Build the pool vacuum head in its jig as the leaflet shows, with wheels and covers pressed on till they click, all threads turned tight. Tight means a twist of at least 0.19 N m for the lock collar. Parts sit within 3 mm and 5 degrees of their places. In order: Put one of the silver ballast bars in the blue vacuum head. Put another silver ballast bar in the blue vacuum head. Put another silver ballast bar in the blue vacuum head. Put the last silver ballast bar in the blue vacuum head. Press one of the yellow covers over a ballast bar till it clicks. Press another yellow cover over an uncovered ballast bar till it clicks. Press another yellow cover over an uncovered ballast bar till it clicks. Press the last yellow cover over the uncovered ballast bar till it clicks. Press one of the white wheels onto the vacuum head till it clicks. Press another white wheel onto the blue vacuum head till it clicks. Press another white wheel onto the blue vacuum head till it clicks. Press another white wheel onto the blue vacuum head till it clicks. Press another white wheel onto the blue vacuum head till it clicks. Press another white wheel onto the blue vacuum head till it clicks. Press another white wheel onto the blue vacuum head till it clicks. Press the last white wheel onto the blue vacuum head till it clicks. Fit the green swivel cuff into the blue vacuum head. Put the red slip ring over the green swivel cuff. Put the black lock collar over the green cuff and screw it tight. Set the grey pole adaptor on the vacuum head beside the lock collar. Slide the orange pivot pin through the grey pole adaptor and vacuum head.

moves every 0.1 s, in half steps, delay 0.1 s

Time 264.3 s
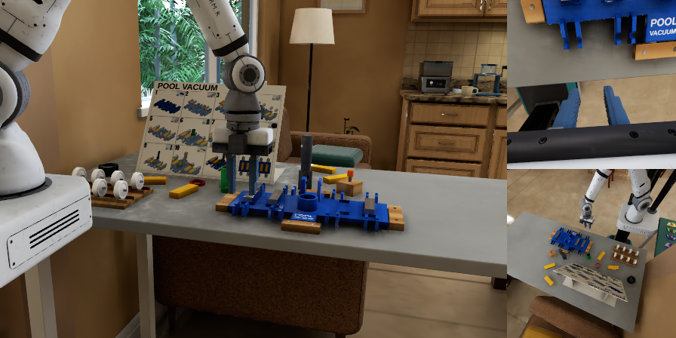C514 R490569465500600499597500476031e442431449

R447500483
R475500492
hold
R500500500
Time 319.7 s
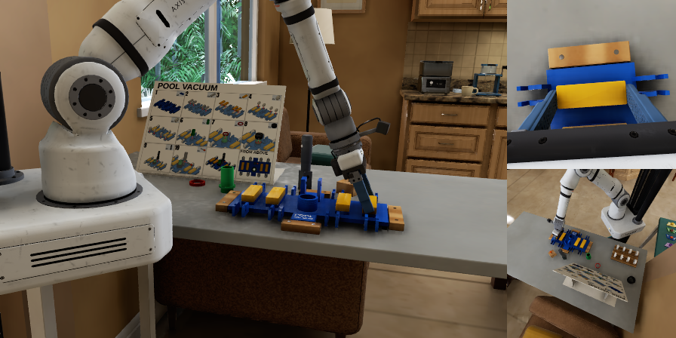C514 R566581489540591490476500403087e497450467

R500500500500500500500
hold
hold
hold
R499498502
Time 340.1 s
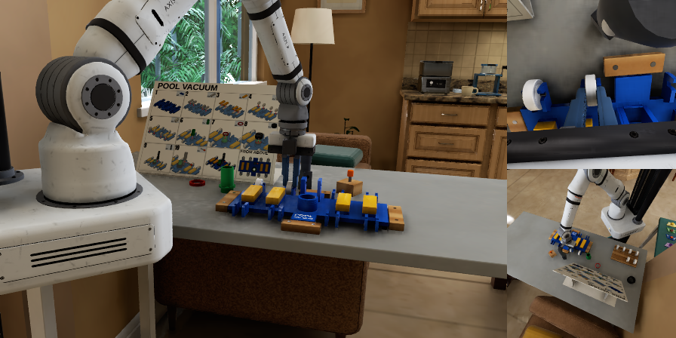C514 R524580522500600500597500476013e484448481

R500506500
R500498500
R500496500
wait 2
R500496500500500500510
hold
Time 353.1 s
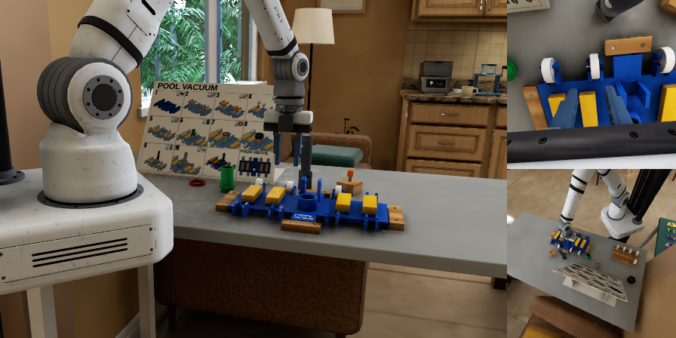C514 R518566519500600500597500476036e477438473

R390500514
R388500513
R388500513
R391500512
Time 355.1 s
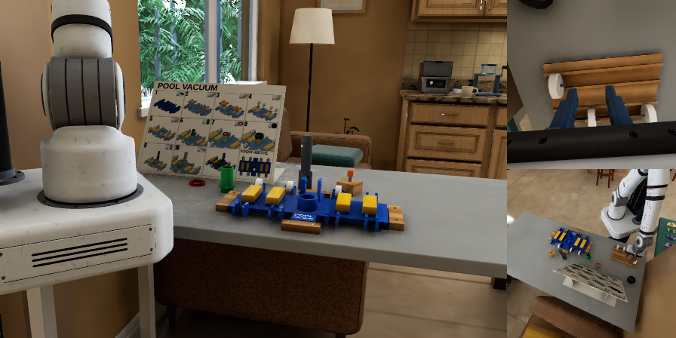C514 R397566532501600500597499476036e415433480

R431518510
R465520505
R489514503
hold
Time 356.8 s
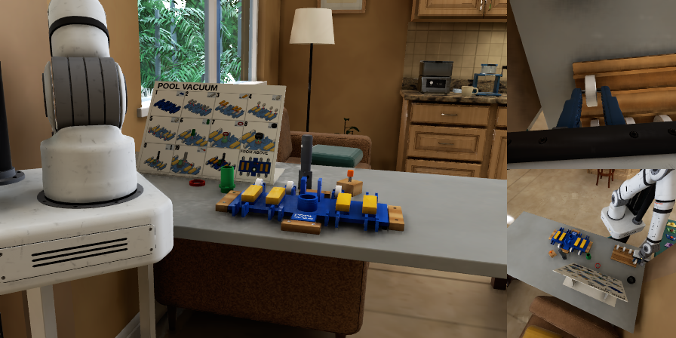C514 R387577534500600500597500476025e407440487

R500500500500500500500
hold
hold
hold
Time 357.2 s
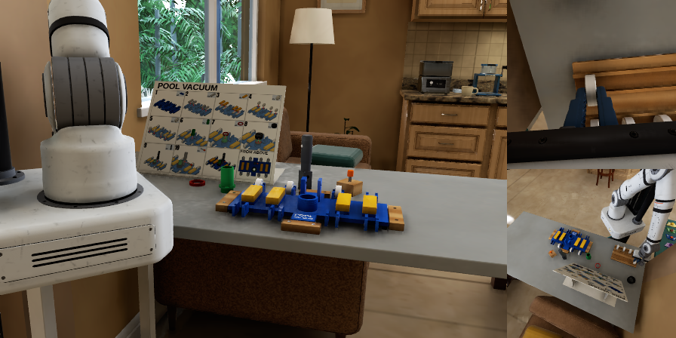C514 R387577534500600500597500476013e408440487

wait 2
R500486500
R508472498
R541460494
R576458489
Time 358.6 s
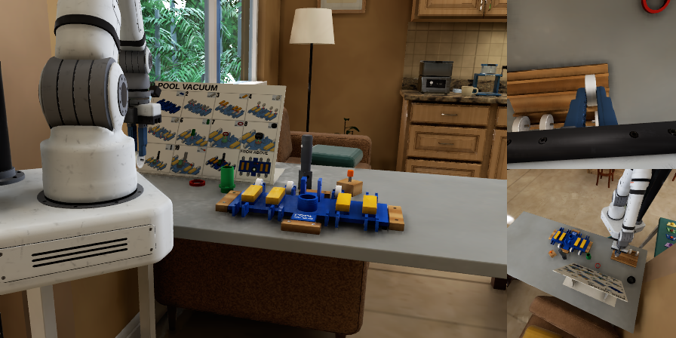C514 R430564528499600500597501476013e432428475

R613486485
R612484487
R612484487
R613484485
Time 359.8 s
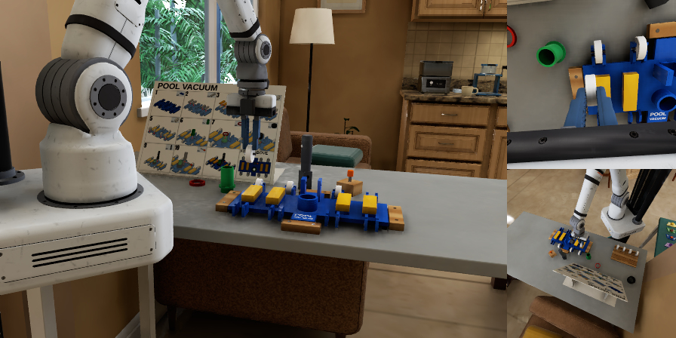C514 R504557519499600500597501476013e466431468

R613500485
R612500487
R612502487
R613504485
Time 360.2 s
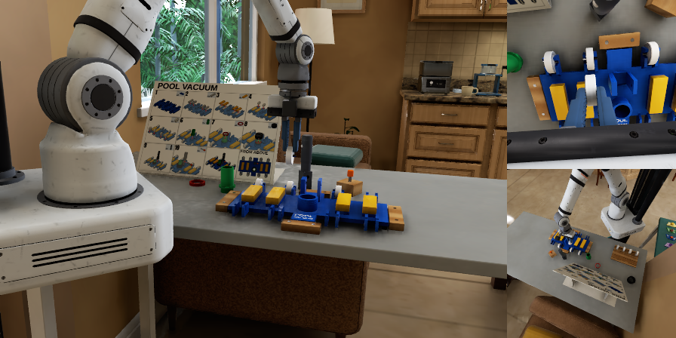C514 R528557516499600500597501476013e479437469

R611510484
R610516486
R608526487
R605534488
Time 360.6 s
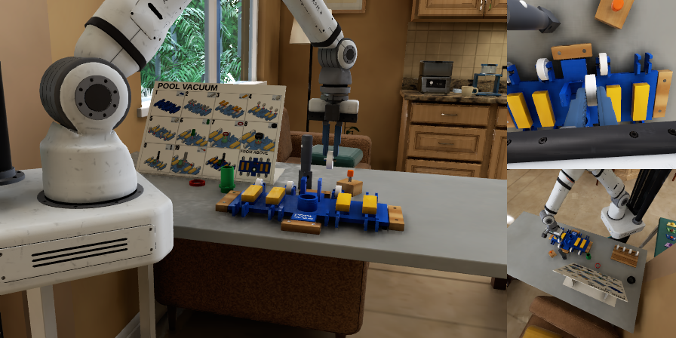C514 R549559513499600500597501476013e489444469

R596542487
R581546489
R550540494
R520530498
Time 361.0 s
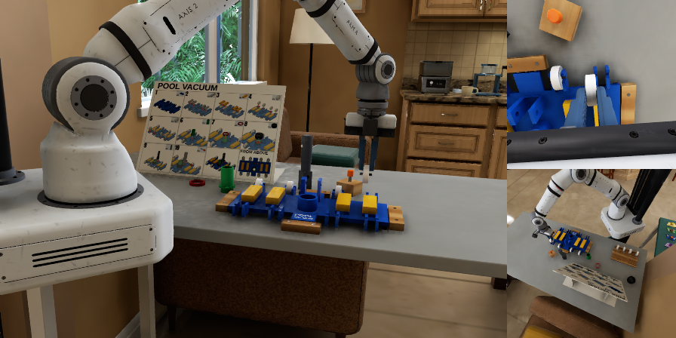C514 R571569510499600500597501476013e505460470

R503514499
hold
hold
hold
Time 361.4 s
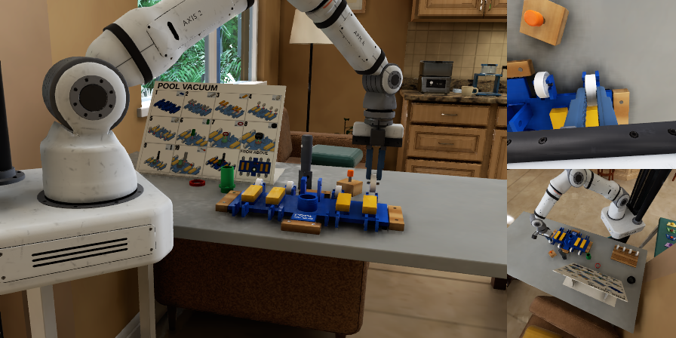C514 R572571510500600500597500476013e505461471

hold
R497506501
R497514501
R500522500
R500524500
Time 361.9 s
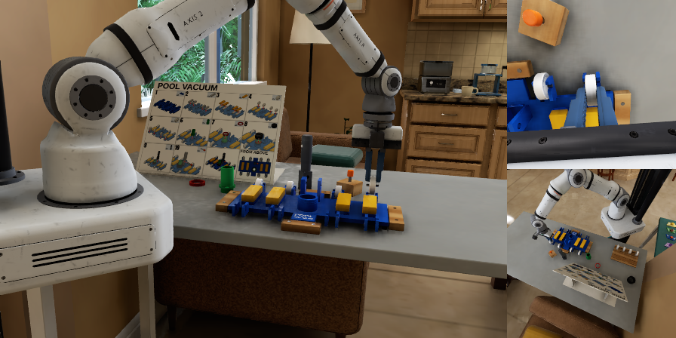C514 R572573510500600500597500476013e506461471

R500524500
R500522500
R500522500
R500524500
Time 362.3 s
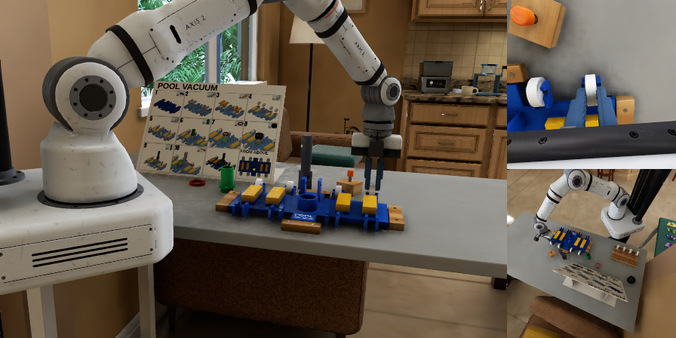C514 R572579510500600500597500476013e507465472

R500520500
R500516500
hold
hold
R500506500
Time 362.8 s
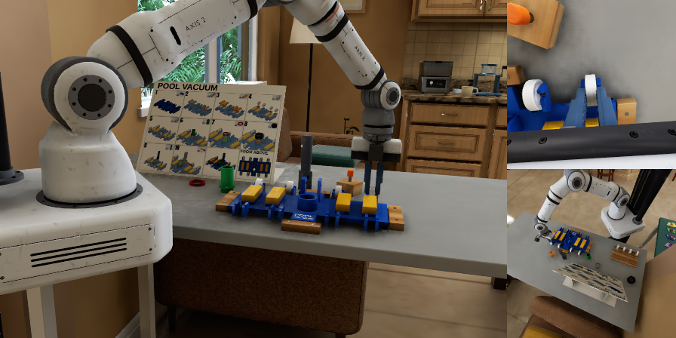C514 R572580510500600500597500476013e508466472

R500498500
R500496500
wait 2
R500496500500500500510
hold
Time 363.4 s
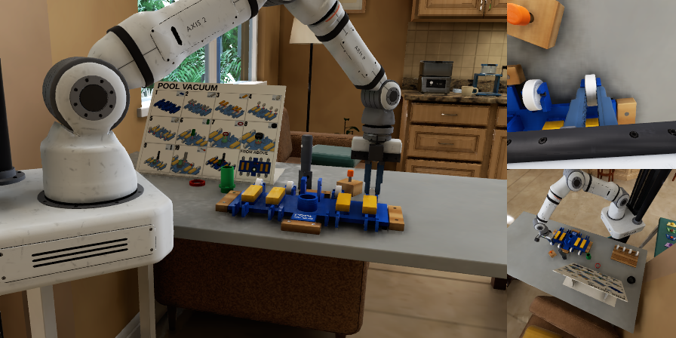C514 R572580510500600500597500476013e508465472

hold
hold
hold
hold
hold
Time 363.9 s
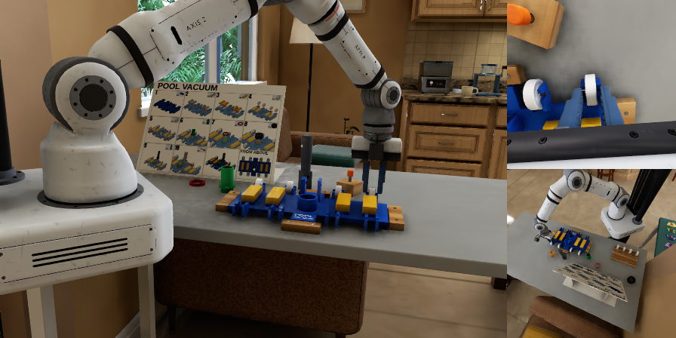C514 R572580510500600500597500476023e508465472

hold
R494480499
R485460498500500500513
R454448499
R423450496
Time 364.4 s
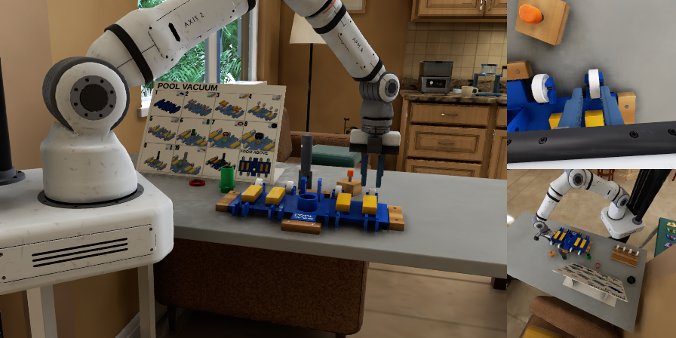C514 R568573510500600500597500476031e504459471

R404454497
R399460494
R396468495
R395478496
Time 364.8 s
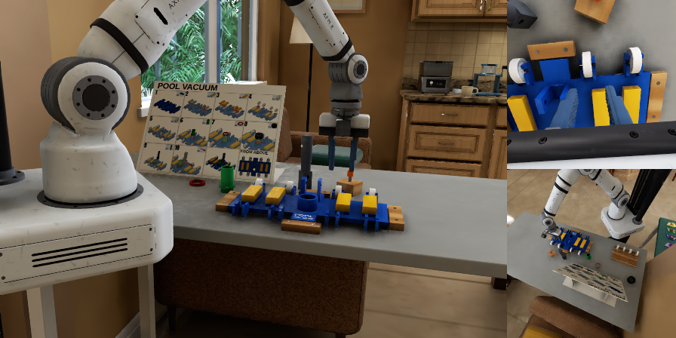C514 R547565509500600500597500476036e490444468

R393488497
R391496496
R391498496
R391500496
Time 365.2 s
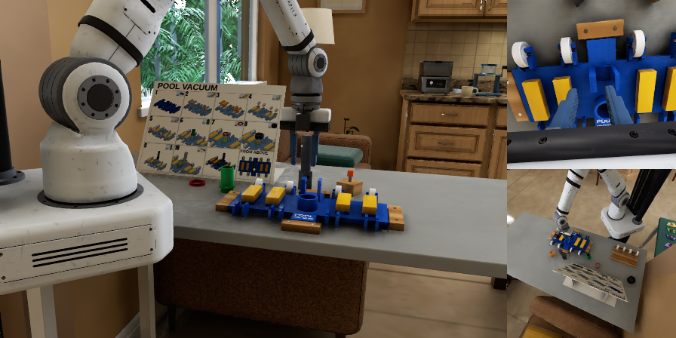C514 R527563508500600500597500476036e480437467

R391502496
R393504497
R394504495
R392504494
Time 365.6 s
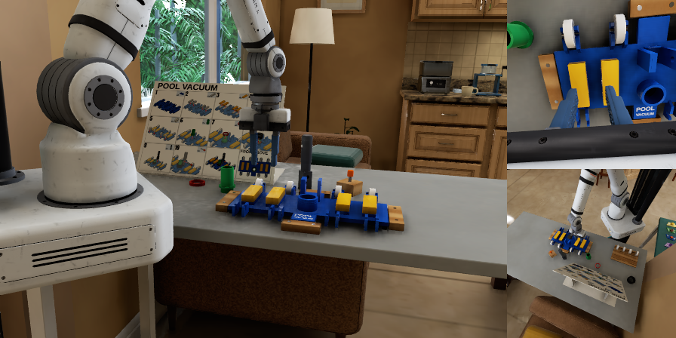C514 R501564507501600500597499476036e465429465

R391502496
R391502496
R393504497
R393504497
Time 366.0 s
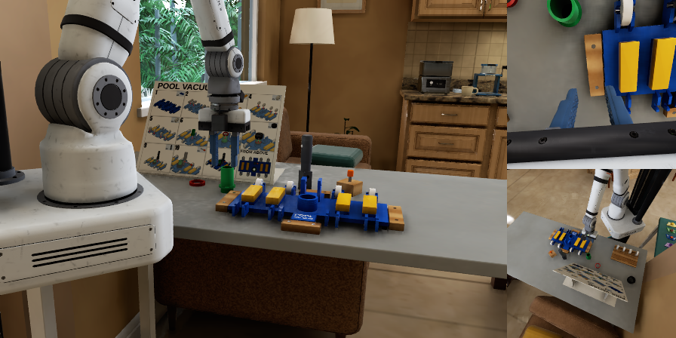C514 R478564506501600500597499476036e454426464

R391504496
R391504496
R391504496
R393504497
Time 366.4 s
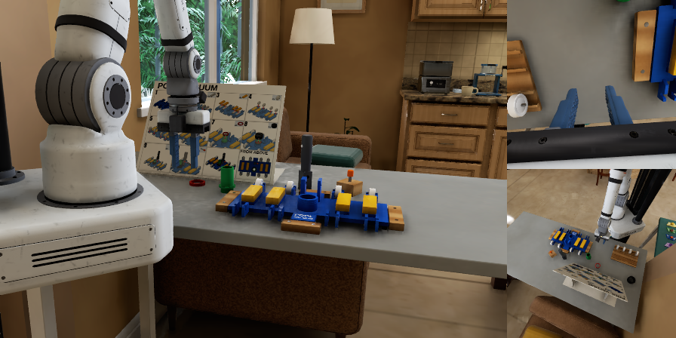C514 R455565505501600500597499476036e443424464

R393502497
R392504499
R393508497
R402512498
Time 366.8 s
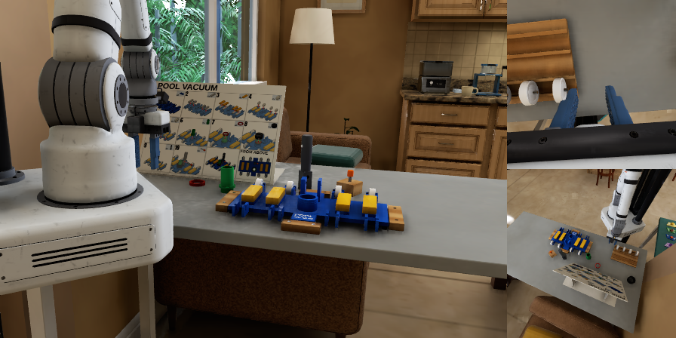C514 R432566504501600500597499476036e433423464

R434516498
R467520501
R489514503
hold
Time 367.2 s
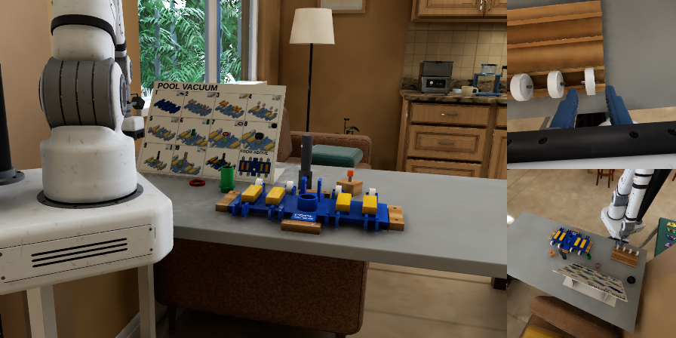C514 R423570504501600500597499476036e428425468

R500500500
hold
R500502500
R500510500
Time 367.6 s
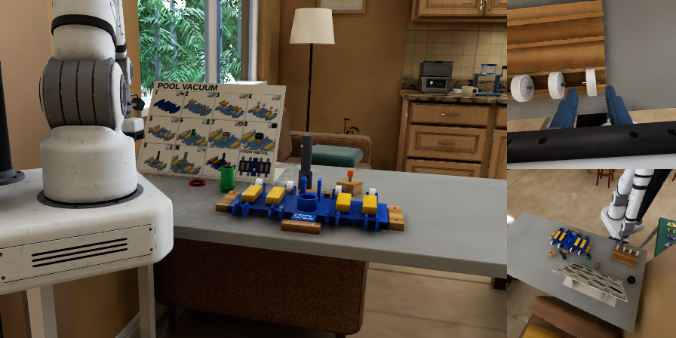C514 R423570504500600500597500476036e428425468

R500518500500500500489
R502526501
R502528501
R500522500
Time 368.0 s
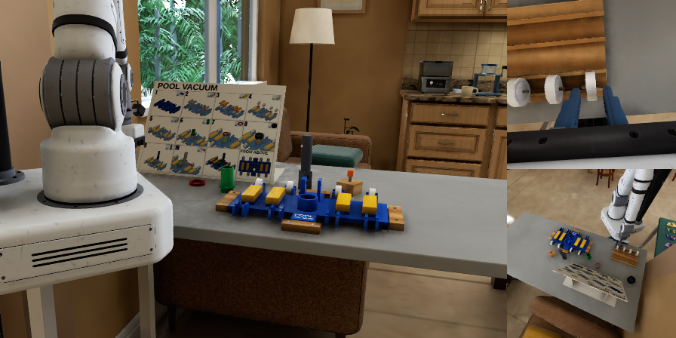C514 R423575504500600500597500476025e427428474

R500514500
hold
hold
R500500500500500500475
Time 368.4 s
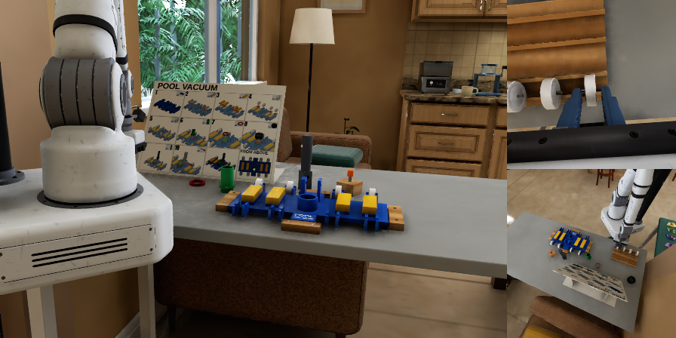C514 R423577504500600500597500476025e427429476

hold
hold
hold
hold
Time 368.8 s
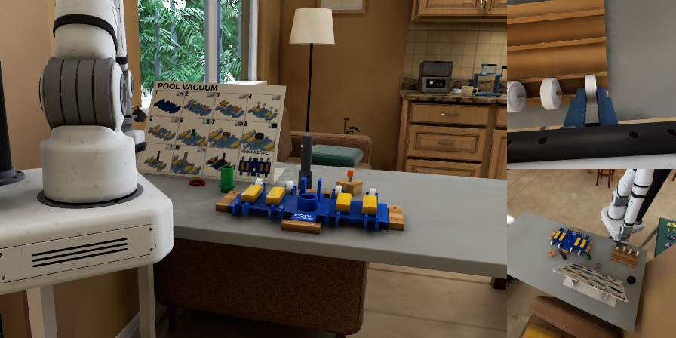C514 R423577504500600500597500476013e427429476

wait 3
R500486500
R506472501
R536462505
R571460509
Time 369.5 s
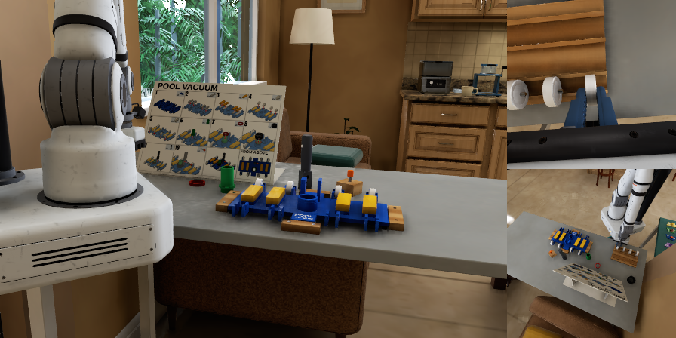C514 R424573504500600500597500476013e429426471

R595472507
R606486502
R609494497
R608494490
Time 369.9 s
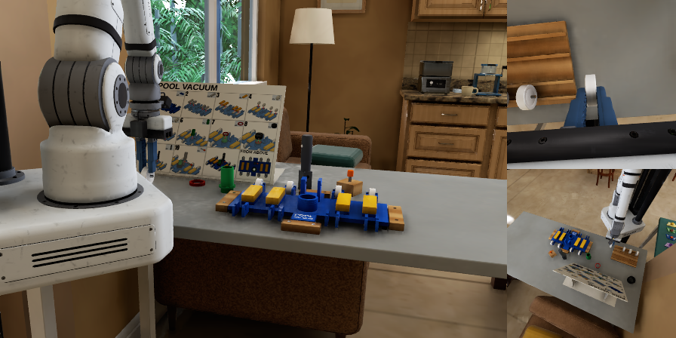C514 R444568505499600500597501476013e441425467

R608494478
R606496470
R602496460
R600496452
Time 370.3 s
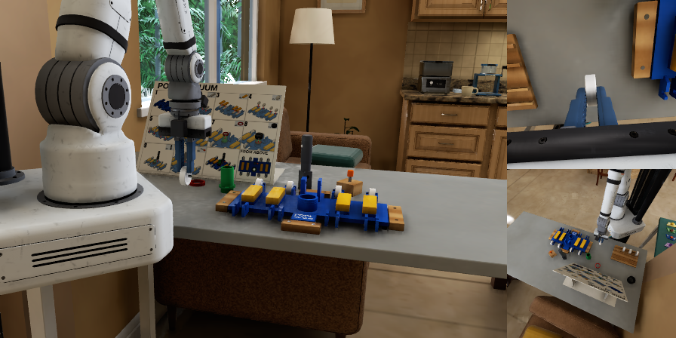C514 R464567502499600500597501476013e449424464

R595496445
R591498440
R581506441498500499500
R565516448
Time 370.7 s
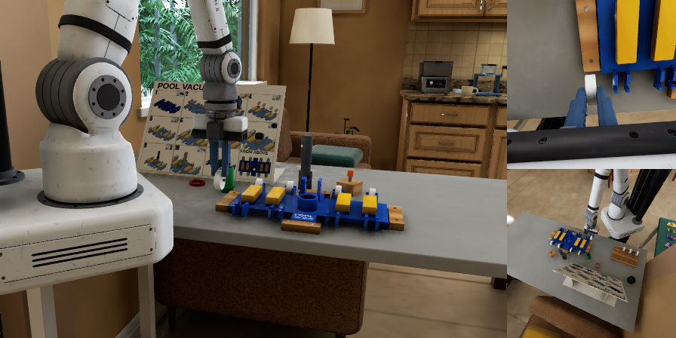C514 R486566489499600501597501476013e460424457

R540524468
R516524489
R501516498
hold
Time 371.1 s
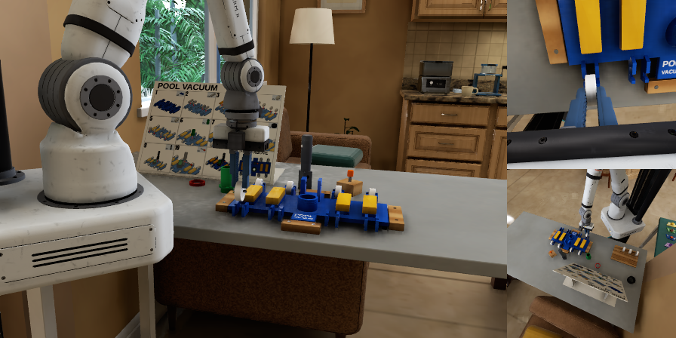C514 R493571483499600500597500476013e466427458

hold
hold
R500506500
R500514500
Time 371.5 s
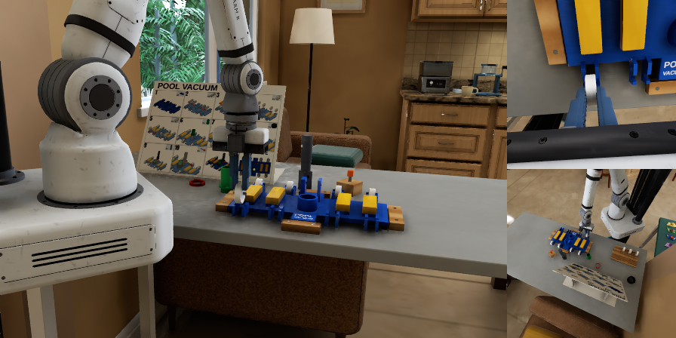C514 R493571483500600500597500476013e466427458

R500520500
R499524502
R500524500
R500524500
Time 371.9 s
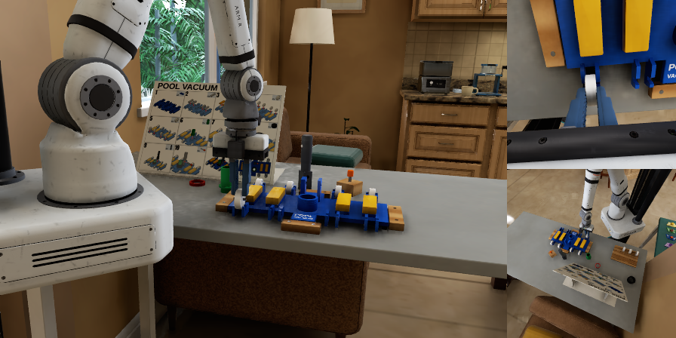C514 R493575483499600500597500476013e469429461

R500524500
R500522500
R500518500
R500514500
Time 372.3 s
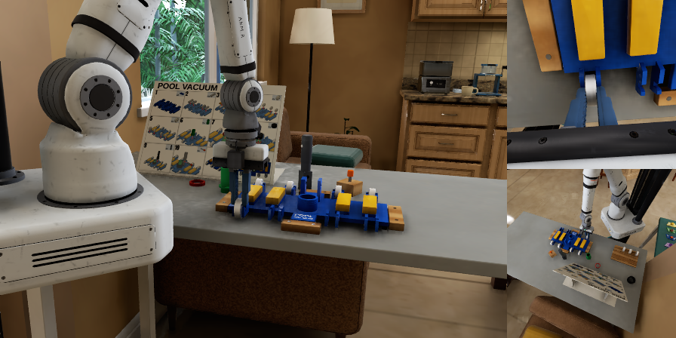C514 R493580483499600500597500476013e473432465

R500516500
R500514500
R500506500
R500496500
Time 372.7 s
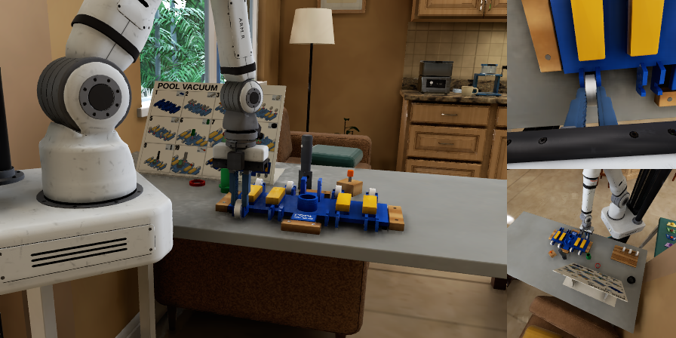C514 R493580483499600500597500476013e473432465

R500494500
hold
hold
R500500500
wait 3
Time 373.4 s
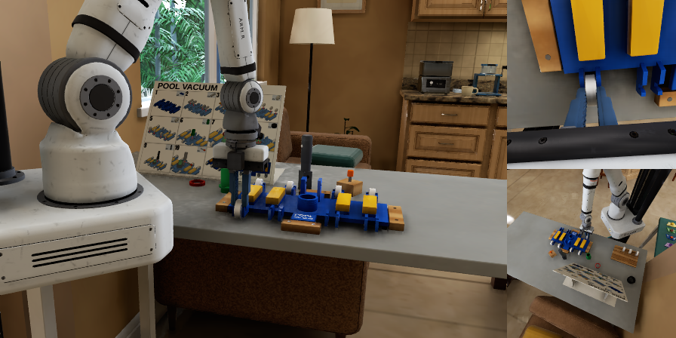C514 R493580483499600500597500476013e473432465

R500500500500500500510
hold
hold
hold
hold
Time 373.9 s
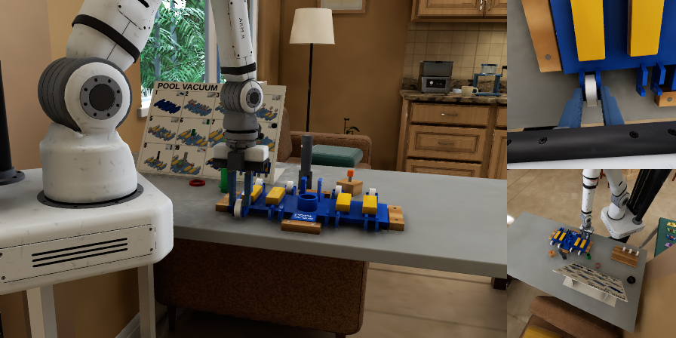C514 R493580484499600500597500476023e473432465

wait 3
R495478501
R486456508500500500513
R464446525
R440452543
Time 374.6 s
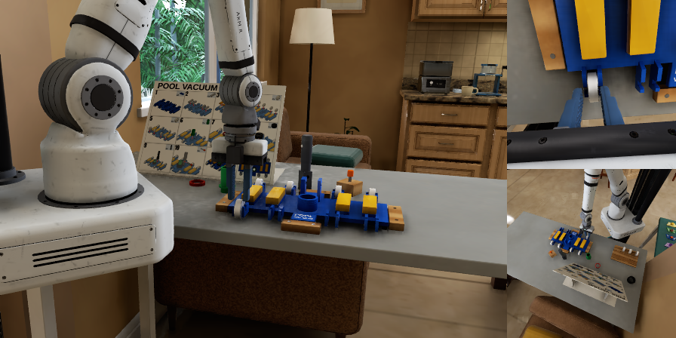C514 R492576484500600500597500476023e469429462

R422466554
R413480553
R408490550
R404494548
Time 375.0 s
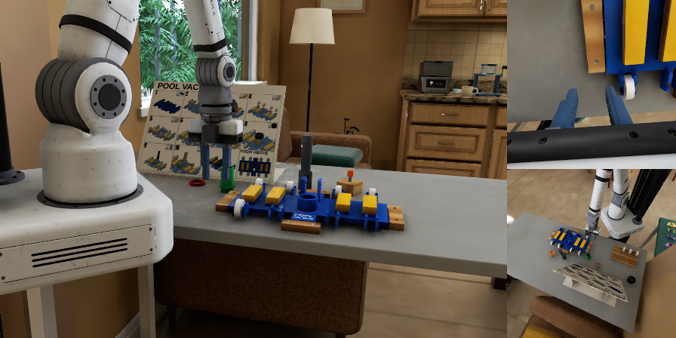C514 R475568496500600499597500476036e453425462

R402496544
R400496539
R397496532
R397496525
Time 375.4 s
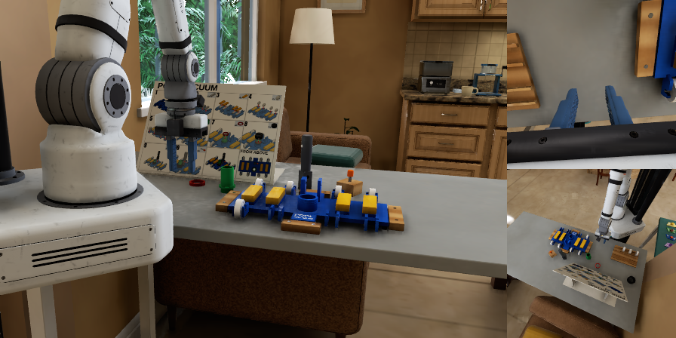C514 R454567505500600499597499476036e442424465

R394496519
R394496514
R394496507
R394498503
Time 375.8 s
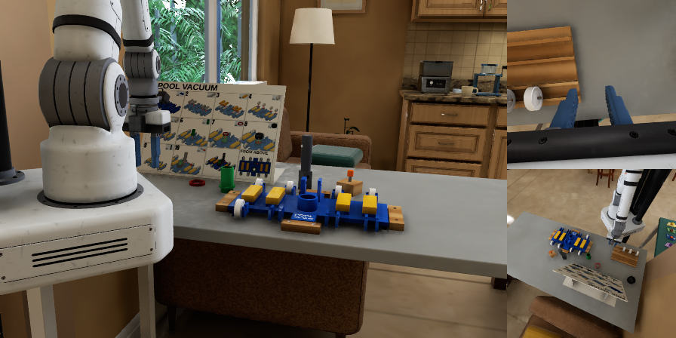C514 R432566508501600499597499476036e431424466

R397504497
R405510495
R436518495
R469522498
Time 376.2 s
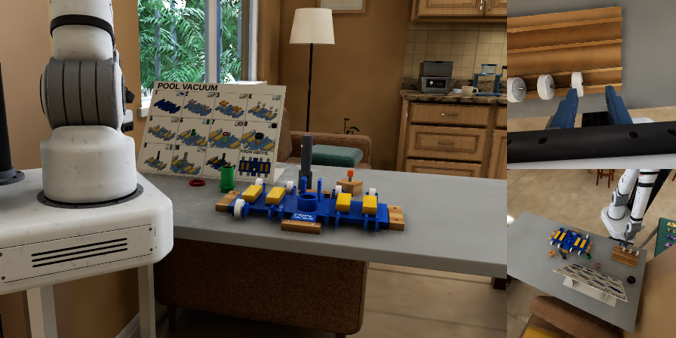C514 R413566508501600500597499476036e424425466

R491516499
R497506501502500501500
hold
hold
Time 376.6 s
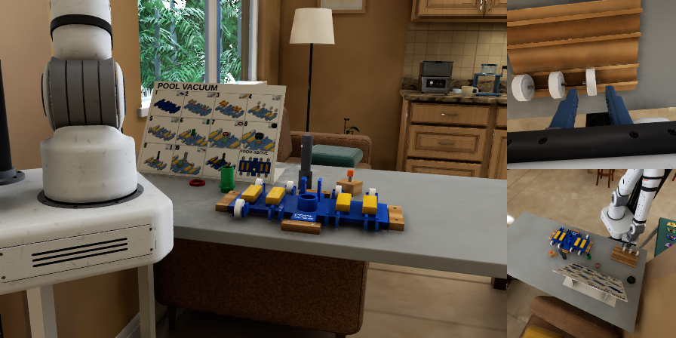C514 R409569507500600500597500476036e421426469

R500508500
R500520500500500500489
R500528500
R500530500
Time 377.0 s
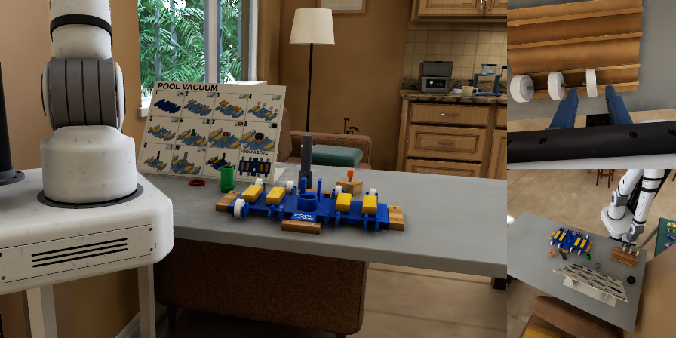C514 R409572507500600500597500476036e420428473

R500524500
R500514500
R500506500
hold
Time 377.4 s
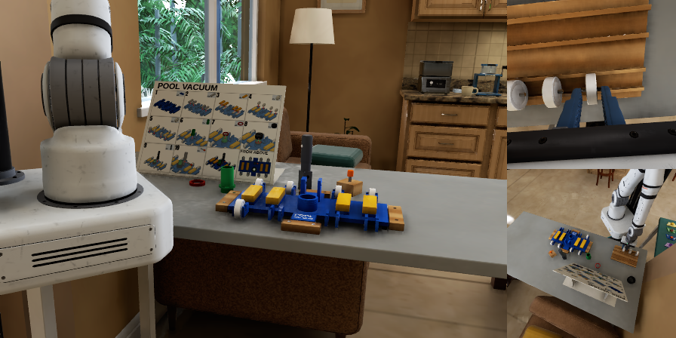C514 R409576507500600500597500476025e418430476

hold
R500500500500500500475
hold
hold
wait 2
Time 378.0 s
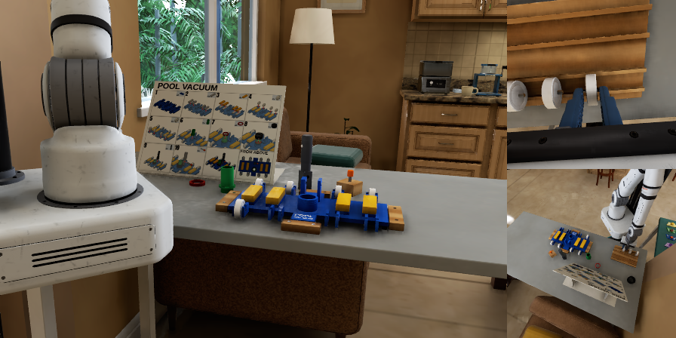C514 R409577507500600500597500476016e418430476

hold
hold
hold
R503486499
R510474499
